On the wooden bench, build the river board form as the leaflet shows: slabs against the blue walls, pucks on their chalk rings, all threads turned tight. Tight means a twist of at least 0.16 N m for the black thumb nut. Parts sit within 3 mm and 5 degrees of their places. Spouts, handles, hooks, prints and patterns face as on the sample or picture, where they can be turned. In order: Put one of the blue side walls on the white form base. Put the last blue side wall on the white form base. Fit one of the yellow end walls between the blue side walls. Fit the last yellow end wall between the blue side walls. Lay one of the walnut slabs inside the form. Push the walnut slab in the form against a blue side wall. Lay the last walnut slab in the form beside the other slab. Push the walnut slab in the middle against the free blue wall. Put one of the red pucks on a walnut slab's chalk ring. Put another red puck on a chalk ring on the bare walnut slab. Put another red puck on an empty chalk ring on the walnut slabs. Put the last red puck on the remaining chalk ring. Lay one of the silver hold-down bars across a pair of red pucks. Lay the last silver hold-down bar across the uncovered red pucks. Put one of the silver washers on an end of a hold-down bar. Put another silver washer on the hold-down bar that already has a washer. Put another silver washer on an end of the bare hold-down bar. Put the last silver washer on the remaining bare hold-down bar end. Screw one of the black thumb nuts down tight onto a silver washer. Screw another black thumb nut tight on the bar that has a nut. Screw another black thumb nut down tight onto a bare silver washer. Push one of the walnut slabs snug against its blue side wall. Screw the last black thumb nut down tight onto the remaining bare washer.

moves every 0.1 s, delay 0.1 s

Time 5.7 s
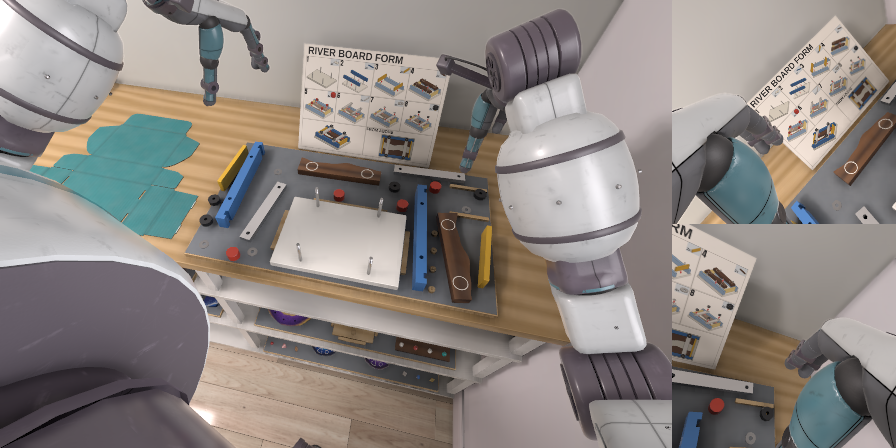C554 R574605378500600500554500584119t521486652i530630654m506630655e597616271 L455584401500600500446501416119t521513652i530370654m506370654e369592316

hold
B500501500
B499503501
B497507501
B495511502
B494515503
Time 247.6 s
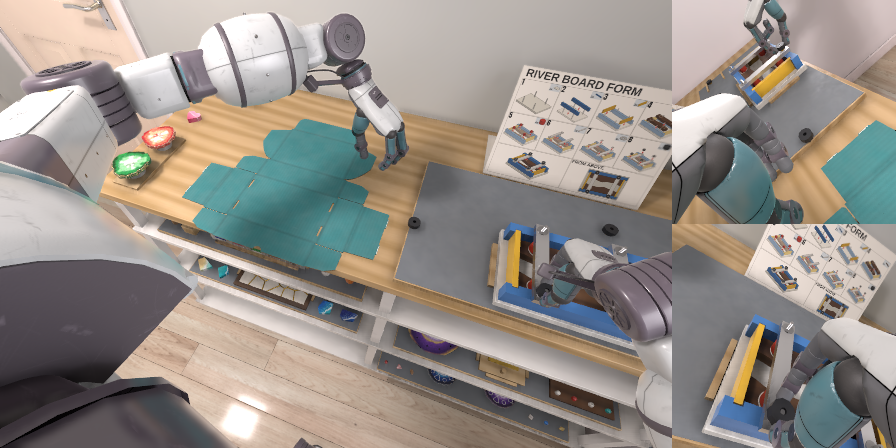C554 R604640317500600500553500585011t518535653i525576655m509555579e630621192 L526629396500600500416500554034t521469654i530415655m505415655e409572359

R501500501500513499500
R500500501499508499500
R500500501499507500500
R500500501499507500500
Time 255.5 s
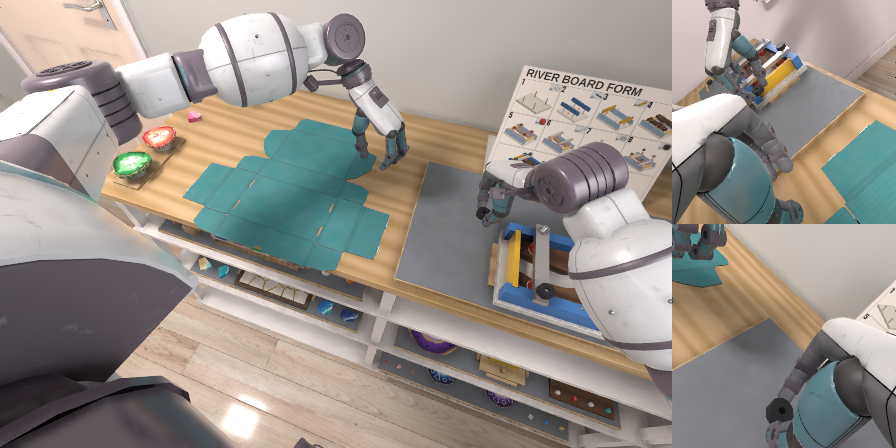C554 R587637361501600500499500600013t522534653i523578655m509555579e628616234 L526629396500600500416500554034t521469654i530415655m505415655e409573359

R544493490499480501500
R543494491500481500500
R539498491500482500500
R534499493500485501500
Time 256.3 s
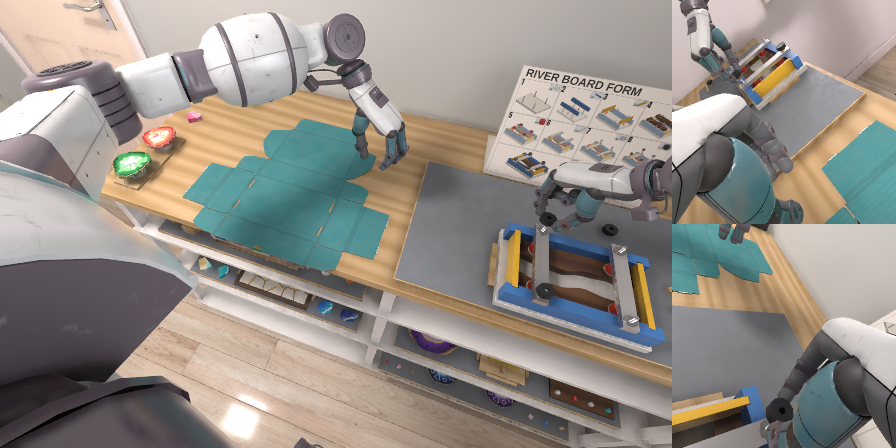C554 R616634355500600500455500589013t522534653i523578655m509555579e642602224 L526629396500600500416500554034t521469654i530415655m505415655e409572359

R501505500500500500500
hold
hold
hold
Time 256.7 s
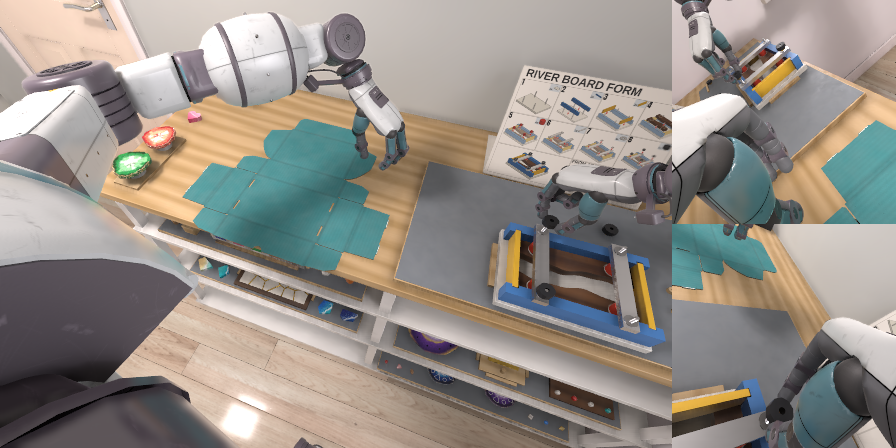C554 R617635355500600500454500589013t522534653i523578655m509555579e642602224 L526629396500600500416500554034t521469654i530415655m505415655e409572359

hold
R500501500500501501500
R500503501
R500505501
R500506500
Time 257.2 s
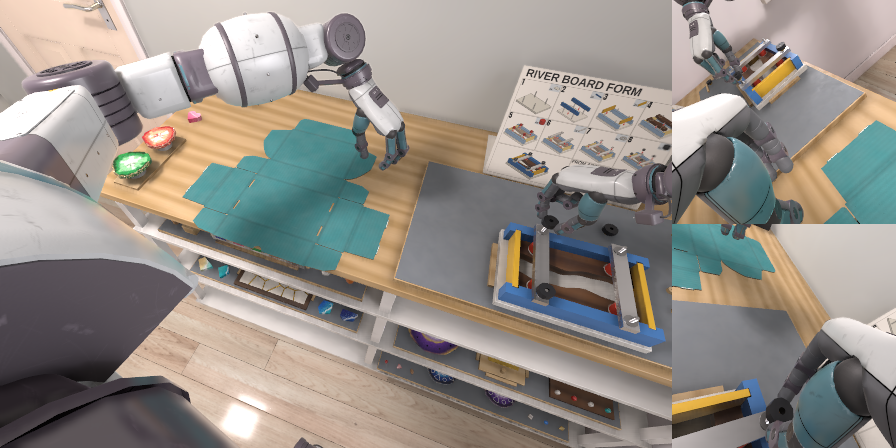C554 R617636355499600500455500589013t522534653i523578655m509555579e642603224 L526629396500600500416500554034t521469654i530415655m505415655e409572359

R500506500
R500506500
R500506500
R500506500
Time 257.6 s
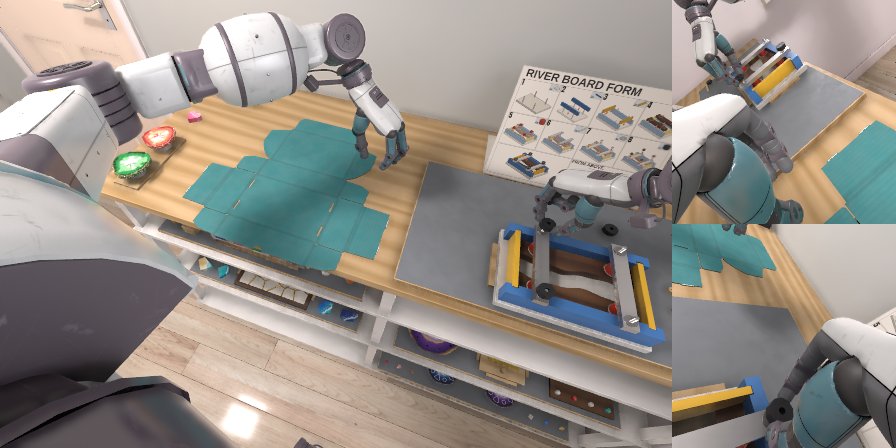C554 R617638355499600500455500589013t522534653i523578655m509555579e641604224 L526629396500600500416500554034t521469654i530415655m505415655e409572359

R500505500
hold
hold
R500501500t500515496i502485495
R500500500500501500500t500507498i501493498
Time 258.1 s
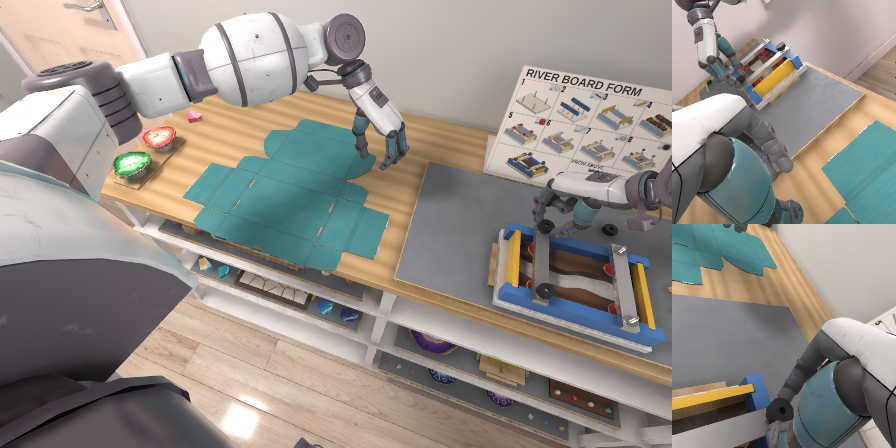C554 R617639355499600500455500589012t521534653i523578655m509555579e641604224 L526629397500600500416500554034t521469654i530415655m505415655e409573360

Rt501500500i500501500
R499499500500500500500t500499500
R499496498500499499500
R496493498t500499500i500501500
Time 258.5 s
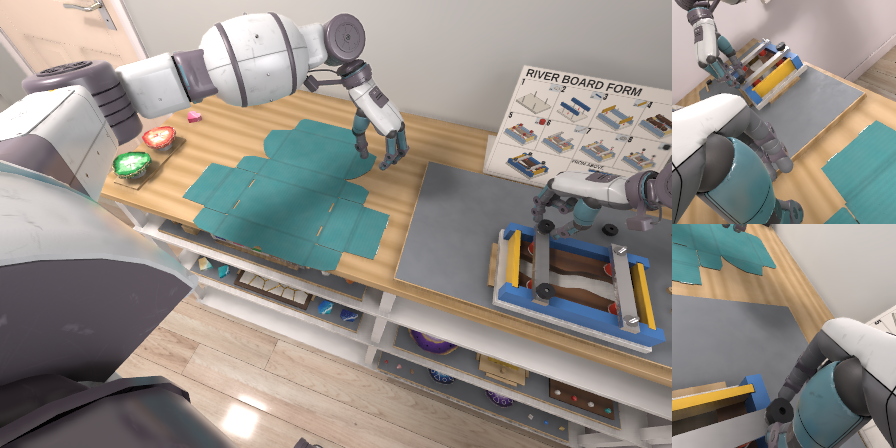C554 R617639355499600500455500589015t521532653i523580655m509555579e641604223 L526629396500600500416500554034t521469654i530415655m505415655e409572359

R488492500t501498500i500501500
R481494503t500495500i499506500m500500502
R479498508t501494500i499507500m500499507e497500511
R484500514t500496500m500498509
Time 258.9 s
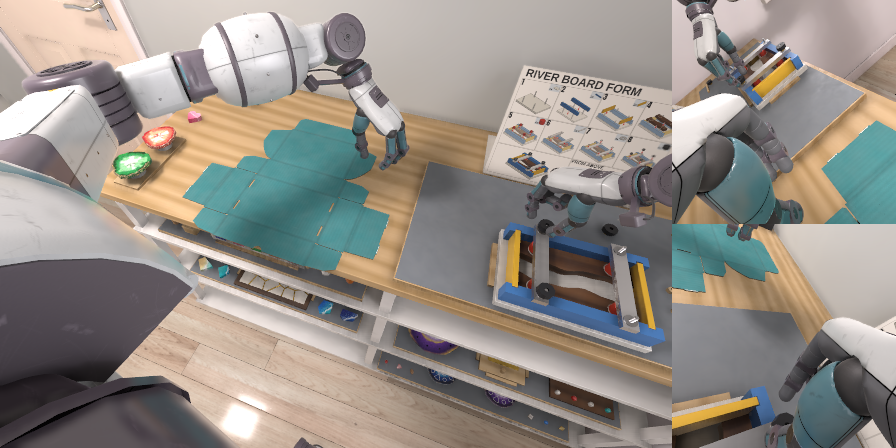C554 R612637355500600500455500589021t521529653i523584655m509555580e641604224 L526629397500600500416500554034t521469654i530415655m505415655e409572360

R491500518t501500500m500499509
R497501519t500502500m500499504
R505500518t499504500m500500503
R511500516m500501503
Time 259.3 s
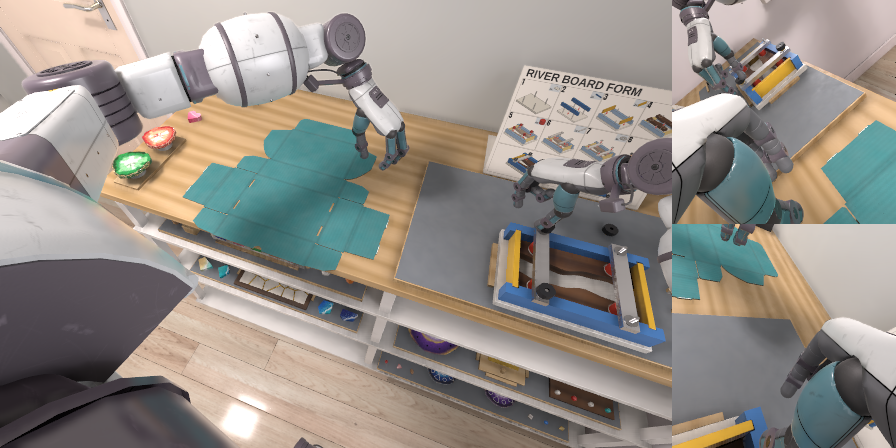C554 R609637362500600499455501589024t526526654i522588655m509553590e639604231 L526629396500600500416500554034t521469654i530415655m505415655e409572359

R517501510t494503500
R520501504
R519501496t496499500
R517501489t497496500
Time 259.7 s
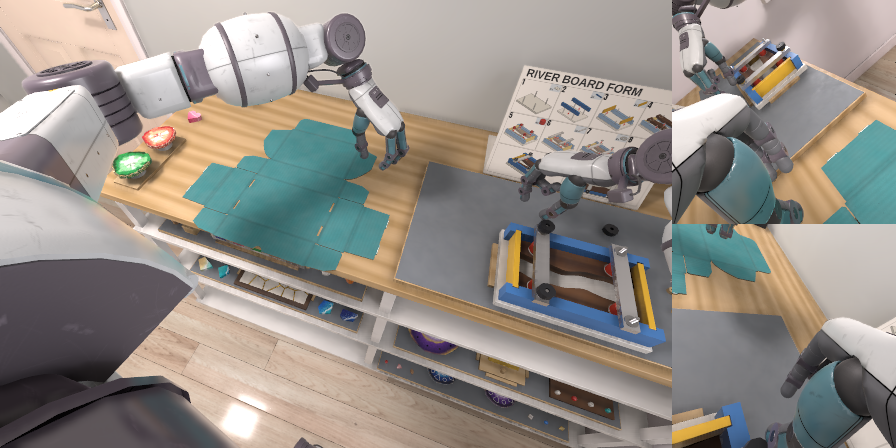C554 R615636365500600499455500589018t521533653i522588655m509554592e639603234 L526629396500600500416500554034t521469654i530415655m505415655e409572359

R510501483
R504501481t501495500
R496501482
R490500484t503496501
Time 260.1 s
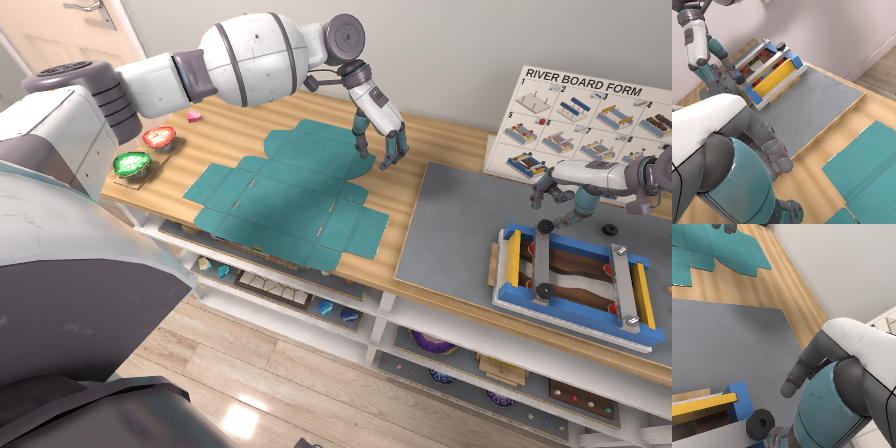C554 R618637359500600500455500589021t518530653i522588655m509554592e641602229 L526629396500600500416500554034t521469654i530415655m505415655e409572359

R484500490
R481500497t503499501
R482501505t501501500
R484501511t501503500
